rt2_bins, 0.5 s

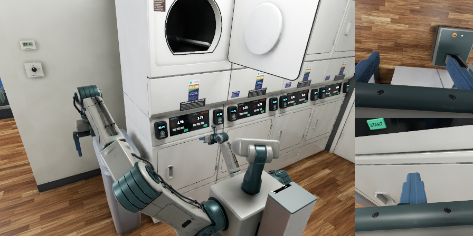R 768 -257 882, 86 24 -45, 20 -97 -12, 0. L 353 531 1274, 0 0 -100, 0 -100 0, 110. Camera -373 591 1726, 79 -44 -43, -48 -88 2

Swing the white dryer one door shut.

0 117 84 212 131 106 138 254 128 128 128 128 128 128 0
